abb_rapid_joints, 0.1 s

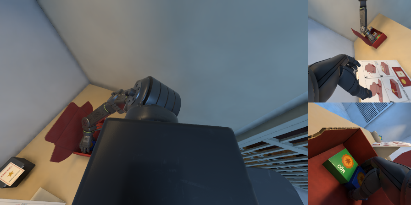R joints 37 33 -69 48 118 -43 -114, 500 -207 798, 21 6 -98, 4 100 7, 58, tips 13 3 104, 18 73 105, 3 73 105, -11 73 102, -24 70 92. L joints 55 38 -42 78 85 -77 -67, 602 201 1122, 24 2 -97, -6 100 1, 67, tips 13 1 104, 18 -79 105, 3 -79 105, -11 -80 102, -23 -79 90. Torso joints 902. Base. Head -85 55. Camera 61 -72 1562, 5 -57 -82, -100 -9 0
T_ROB_R: MoveAbsJ [36.9,32.6,-68.8,48.1,118.3,-42.9,-114.2], vmax, fine, tool0;
T_ROB_R: g_MoveTo 57.6;
T_ROB_R: Set_thumb [12.9,3.1,104.2];
T_ROB_R: Set_index [18.0,73.2,105.3];
T_ROB_R: Set_middle [3.3,73.3,105.3];
T_ROB_R: Set_ring [-10.6,73.4,102.0];
T_ROB_R: Set_little [-24.1,69.9,91.6];
T_ROB_L: MoveAbsJ [55.2,38.3,-42.1,77.8,84.5,-77.2,-67.0], vmax, fine, tool0;
T_ROB_L: g_MoveTo 67.1;
T_ROB_L: Set_thumb [12.6,0.6,104.3];
T_ROB_L: Set_index [17.8,-79.0,105.2];
T_ROB_L: Set_middle [2.9,-79.2,105.3];
T_ROB_L: Set_ring [-10.7,-79.8,102.3];
T_ROB_L: Set_little [-22.7,-78.5,90.1];
Set_torso [902.2];
Set_base [0.0,0.0,0.0];
Set_head [-84.9,54.9];

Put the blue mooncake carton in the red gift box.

T_ROB_R: MoveAbsJ [36.9,32.6,-68.7,48.0,118.4,-42.9,-114.4], vmax, fine, tool0;
T_ROB_R: g_MoveTo 67.1;
T_ROB_R: Set_thumb [12.9,-1.8,104.2];
T_ROB_R: Set_index [18.0,78.7,105.2];
T_ROB_R: Set_middle [3.3,79.0,105.4];
T_ROB_R: Set_ring [-10.6,79.5,102.0];
T_ROB_R: Set_little [-23.6,77.9,90.6];
T_ROB_L: g_MoveTo 67.8;
T_ROB_L: Set_thumb [12.5,0.6,104.3];
T_ROB_L: Set_index [17.8,-79.3,105.1];
T_ROB_L: Set_middle [2.9,-79.4,105.3];
T_ROB_L: Set_ring [-10.7,-79.3,102.2];
T_ROB_L: Set_little [-22.4,-78.2,90.1];
